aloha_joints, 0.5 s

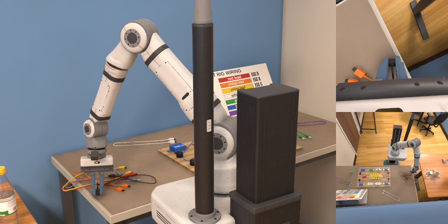R joints -38 36 119 20 29 38, 386 304 844, -15 10 -98, 30 95 5, 14. Torso joints 514. Base. Camera -1044 737 1576, 85 -43 -29, -46 -89 -3
[-0.671, 0.635, 2.076, 0.352, 0.509, 0.661, 0.13, 0.514, 0.000, 0.000, 0.000]

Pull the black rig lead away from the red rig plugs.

[-0.737, 0.717, 1.898, 0.089, 0.778, 1.004, 0.00, 0.514, 0.000, 0.000, 0.000]
